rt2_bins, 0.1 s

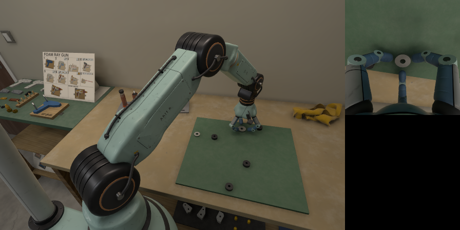R 523 -307 20, 0 0 -100, 30 95 0, 44, tips 0 -31 135, 26 15 133, -26 15 133. Base. Camera -204 -253 664, 73 29 -62, 30 -95 -9

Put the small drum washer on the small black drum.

0 128 128 125 128 128 128 175 128 124 129 133 131 130 123 131 130 128 128 128
